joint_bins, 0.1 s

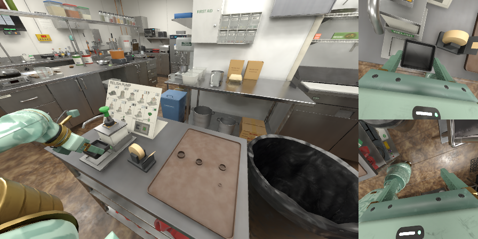R joints 19 137 -10 110 162 -93 35, 354 -446 298, 0 0 -100, 0 -100 0, 110. L joints 110 135 -96 135 106 -81 30, 265 523 128, 48 5 -88, 12 -99 1, 79. Torso joints 293. Base. Head 31 34. Camera 159 46 497, 71 43 -56, 52 -85 0

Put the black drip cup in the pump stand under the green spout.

129 129 128 127 129 127 128 255 133 126 118 116 123 135 116 175 126 128 128 128 128 128
